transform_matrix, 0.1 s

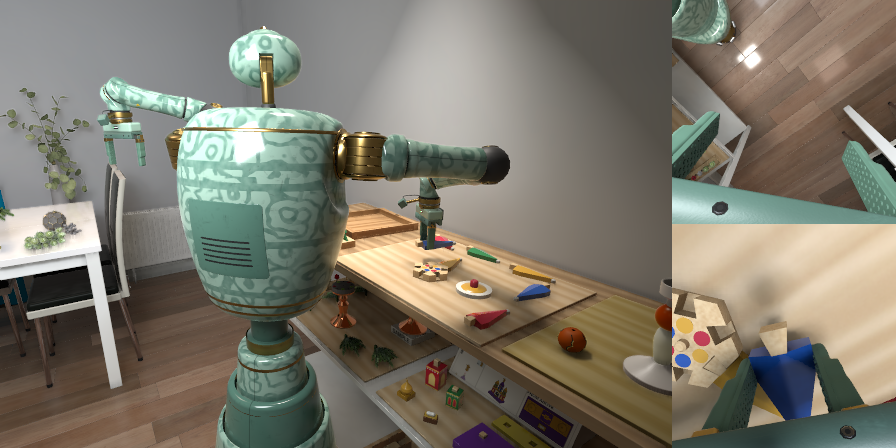R 440 -345 938, 1 0 -100, 87 49 1, 49. L 166 580 1199, 0 0 -100, 0 100 0, 110. Base. Camera -845 -490 1372, 90 32 -28, 33 -94 0
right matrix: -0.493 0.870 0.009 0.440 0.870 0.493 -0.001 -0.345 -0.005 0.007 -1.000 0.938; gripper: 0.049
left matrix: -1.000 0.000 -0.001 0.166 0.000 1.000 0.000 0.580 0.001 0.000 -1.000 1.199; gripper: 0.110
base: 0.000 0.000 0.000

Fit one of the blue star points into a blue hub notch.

right matrix: -0.289 0.957 0.003 0.393 0.957 0.289 0.001 -0.390 0.000 0.003 -1.000 0.935; gripper: 0.038
left matrix: -1.000 0.000 0.000 0.165 0.000 1.000 0.001 0.580 0.000 0.001 -1.000 1.199
